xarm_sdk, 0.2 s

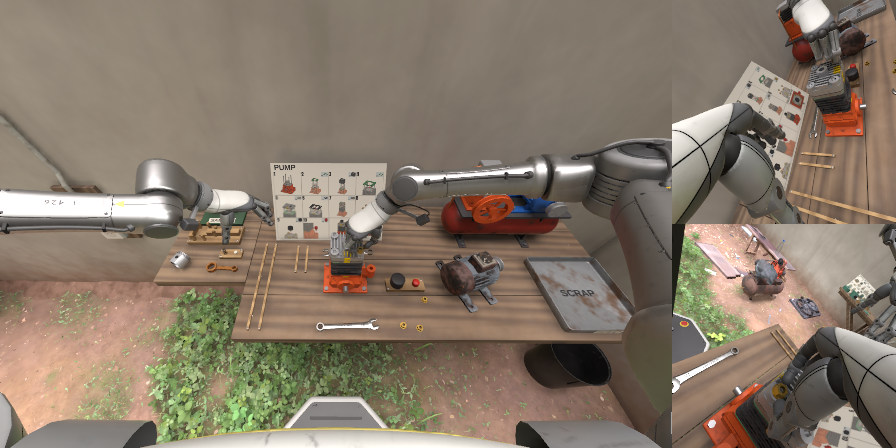R 533 -69 220, 4 3 -100, -37 93 1, 11, tips 17 32 122, 18 70 124, 7 47 80, -11 44 71. L 548 235 280, 0 0 -100, -62 79 0, 104, tips 9 10 133, 25 -111 135, 7 -113 136, -11 -113 132. Base. Head 0 49. Camera 134 1 782, 66 0 -75, 0 -100 0
right.set_servo_cartesian([532.5, -68.6, 219.6, 179.4, 2.7, -158.3])
right.set_gripper_position(89)
right.move_thumb(16.5, 31.5, 122.3)
right.move_index(18.0, 70.3, 123.9)
right.move_middle(6.7, 47.0, 79.6)
right.move_ring(-10.6, 43.6, 70.9)
left.set_servo_cartesian([547.8, 234.8, 279.9, -179.9, 0.1, -141.8])
left.set_gripper_position(850)
left.move_thumb(8.7, 10.1, 133.0)
left.move_index(24.7, -111.2, 135.3)
left.move_middle(6.7, -112.7, 135.6)
left.move_ring(-11.3, -113.0, 131.6)
base.move(0.0, 0.0, 0.0)
head.move(0.1, 48.7)

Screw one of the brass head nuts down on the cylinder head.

right.set_servo_cartesian([530.6, -66.4, 220.1, 180.2, 2.5, -131.8])
right.set_gripper_position(86)
right.move_thumb(16.4, 32.0, 122.2)
right.move_index(17.5, 69.5, 123.7)
right.move_middle(6.7, 47.2, 79.9)
right.move_ring(-10.6, 43.7, 70.8)
left.set_servo_cartesian([548.2, 234.7, 279.7, -179.9, 0.1, -141.8])
left.set_gripper_position(845)
left.move_thumb(9.2, 9.5, 133.1)
left.move_index(24.7, -112.2, 135.2)
left.move_middle(6.6, -112.6, 135.8)
left.move_ring(-11.3, -113.2, 131.5)
base.move(0.0, -0.1, 0.0)
